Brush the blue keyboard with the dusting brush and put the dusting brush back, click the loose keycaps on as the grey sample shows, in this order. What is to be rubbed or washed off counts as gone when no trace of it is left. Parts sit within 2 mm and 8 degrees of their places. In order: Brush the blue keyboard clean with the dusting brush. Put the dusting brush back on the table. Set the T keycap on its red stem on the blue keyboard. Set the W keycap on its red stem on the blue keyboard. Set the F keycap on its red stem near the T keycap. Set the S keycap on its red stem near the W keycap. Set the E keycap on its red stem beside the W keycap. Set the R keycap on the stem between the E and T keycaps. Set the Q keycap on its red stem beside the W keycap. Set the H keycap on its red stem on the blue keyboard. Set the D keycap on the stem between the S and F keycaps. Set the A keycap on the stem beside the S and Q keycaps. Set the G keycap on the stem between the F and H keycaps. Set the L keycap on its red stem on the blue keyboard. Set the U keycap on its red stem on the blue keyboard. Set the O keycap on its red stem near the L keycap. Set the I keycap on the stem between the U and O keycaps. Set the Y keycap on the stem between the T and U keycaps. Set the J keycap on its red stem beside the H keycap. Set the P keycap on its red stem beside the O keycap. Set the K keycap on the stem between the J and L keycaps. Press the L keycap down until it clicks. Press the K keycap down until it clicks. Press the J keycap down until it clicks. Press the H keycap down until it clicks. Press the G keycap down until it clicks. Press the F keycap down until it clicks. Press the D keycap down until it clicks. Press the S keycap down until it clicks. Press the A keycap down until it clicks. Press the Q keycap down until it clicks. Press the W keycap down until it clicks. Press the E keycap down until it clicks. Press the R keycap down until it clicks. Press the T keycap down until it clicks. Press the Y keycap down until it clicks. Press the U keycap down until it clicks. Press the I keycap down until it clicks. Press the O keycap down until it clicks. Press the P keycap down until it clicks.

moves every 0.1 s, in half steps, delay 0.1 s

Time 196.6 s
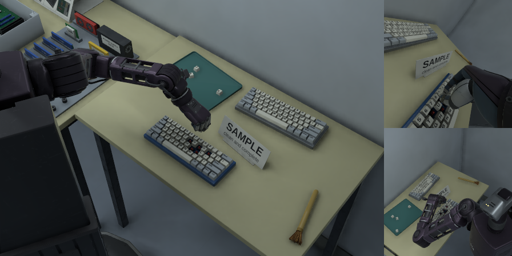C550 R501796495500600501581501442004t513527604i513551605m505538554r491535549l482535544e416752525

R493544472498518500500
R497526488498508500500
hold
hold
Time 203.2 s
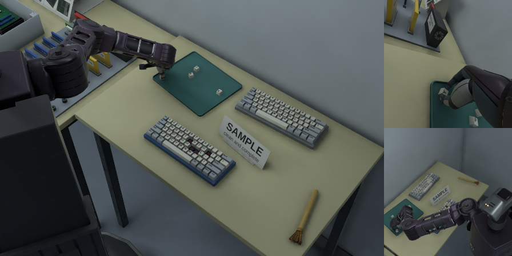C550 R468810575500600500487500599004t513527604i513551605m506536558r491534552l482533547e418733536

R509452469500526500500m500500497r500500498l500500498
R517446444500548500500e467452513
R525454421500568500500m500500498r500501498l500501498e465450511
R529468405500584500500e469454509
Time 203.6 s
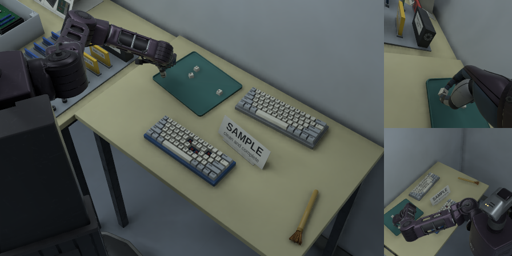C550 R471800565500600500517500599004t513527604i513551605m506536556r492534550l482533545e412725538

R532484395498592500500
R534492390498596500500m500501499r500501499
R534498390498596500500e498476504
R534500390500596500500e513468509
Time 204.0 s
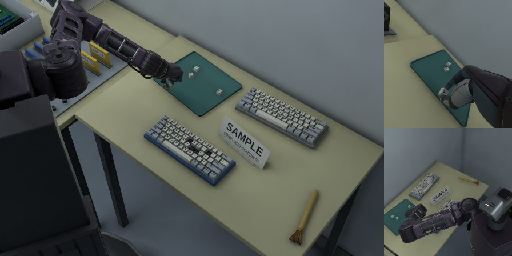C550 R477798545499600500572500569004t513527604i513551605m506537554r492536549l482534544e408719539

R534500390500596500500
R534500390498596500500
R534500390498598500500
R534500390498598500500
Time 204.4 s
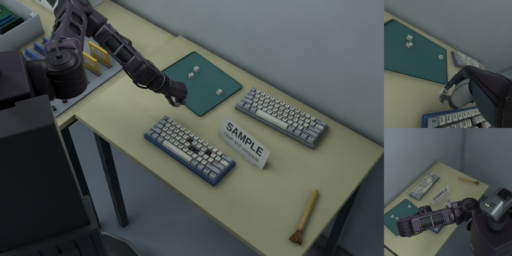C550 R484798524499600501599501511004t513527604i513551605m506537554r492536549l482534544e415713541

R534502390498596500500
R532504395498594500500
R529510407498582500500
R521516428500564500500
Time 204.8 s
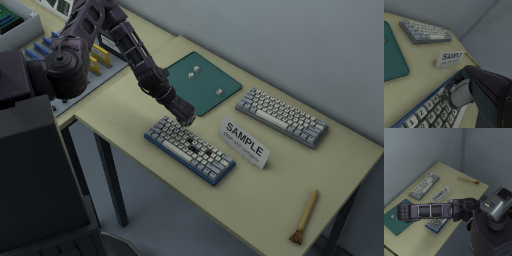C550 R491799503500600501587501451004t513527604i513551605m506537554r492536549l482534544e434706541

R514518453500542500500
R506514477500522500500
R501510492
hold
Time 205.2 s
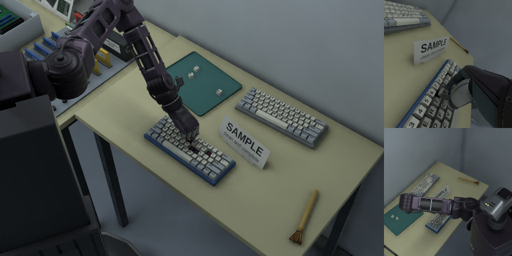C550 R493802497500600501576501435004t513527604i513551605m506537554r492536549l482534544e442707539

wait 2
R500500498
R500502496
R500504496
R500506498
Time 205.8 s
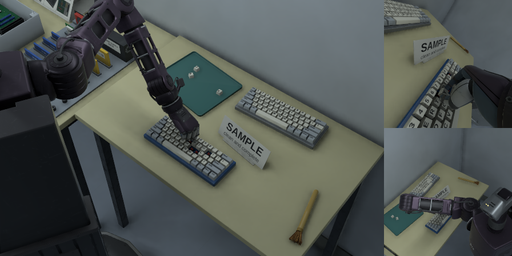C550 R493803497500600501576501435004t513527604i513551605m506537554r492536549l482534544e442708539

R500506500
hold
R498502498
hold
